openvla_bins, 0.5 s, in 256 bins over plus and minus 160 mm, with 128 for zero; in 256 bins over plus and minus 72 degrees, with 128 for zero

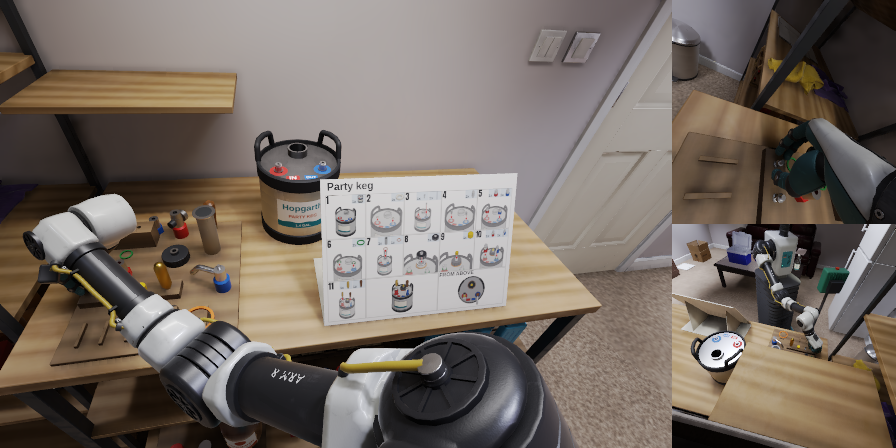R -492 129 657, -7 75 66, -98 -19 11, 20, tips 15 30 124, 24 64 126, 6 65 125, -10 40 66, -21 39 60. Base. Head -56 38. Camera 609, 7 -75 -65

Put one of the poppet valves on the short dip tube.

128 129 129 128 128 128 28 128 131 128 128 123 128 128 124 128 128 128 128 128 128 128 128 128 128 128 128
